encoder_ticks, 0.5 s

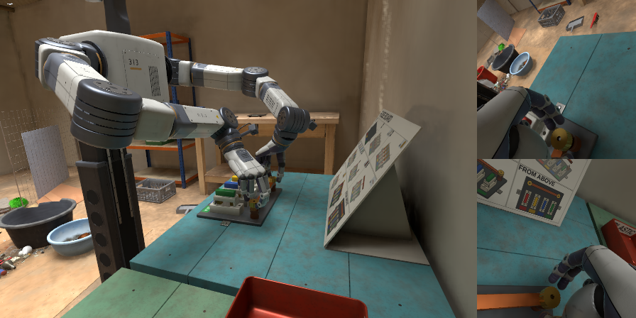R joints 69 27 -96 108 33 -95 113, 514 -88 860, 0 0 -100, 88 -48 0, 37, tips 15 21 124, 24 73 125, 6 73 125, -10 40 66, -22 39 59. L joints 82 12 -108 65 104 -103 -159, 512 114 860, 0 -1 -100, 84 -54 1, 38, tips 15 -20 124, 24 -73 125, 7 -73 125, -10 -40 66, -22 -39 59. Torso joints 726. Base. Camera 734 -684 1138, -38 89 -25, 92 38 -5
2833,2358,955,3273,2424,963,3331,37,15,21,124,24,73,125,6,73,125,-10,40,66,-22,39,59,2977,2185,821,2793,3229,876,236,38,15,-20,124,24,-73,125,7,-73,125,-10,-40,66,-22,-39,59,726,0,0,2048

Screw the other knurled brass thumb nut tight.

2884,2457,887,3325,2395,1244,3055,16,17,39,121,23,63,124,6,64,123,-10,41,64,-21,39,57,2953,2233,866,2758,3337,935,469,18,16,-38,121,22,-64,124,6,-65,123,-10,-40,64,-21,-39,57,725,0,0,2048
